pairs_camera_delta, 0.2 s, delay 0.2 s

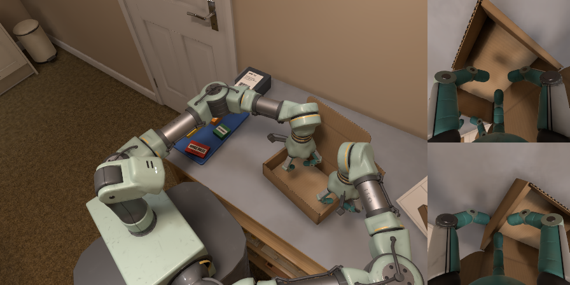R 384 180 939, 14 59 79, -60 -59 54, 35, tips 0 -26 132, 21 12 131, -22 12 131. L 281 70 1023, 14 59 79, -20 -77 61, 36, tips 0 25 132, 23 -13 132, -22 -13 132. Base. Camera 978, -14 -60 -79

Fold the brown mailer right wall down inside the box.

R: position x=+1 y=+0 z=-1 rotation rx=-0.1 ry=-0.1 rz=+0.0 grip=+2 thumb thumb_x=+0 thumb_y=+0 thumb_z=+0 index index_x=+2 index_y=+1 index_z=+3 middle middle_x=+0 middle_y=+1 middle_z=+3 | L: position x=+5 y=+11 z=+12 rotation rx=-0.8 ry=-3.4 rz=-4.2 grip=+1 thumb thumb_x=+0 thumb_y=+0 thumb_z=+0 index index_x=+0 index_y=+0 index_z=+0 middle middle_x=+0 middle_y=+0 middle_z=+0 | base forward=+0 left=+0 turn_left=+0.0
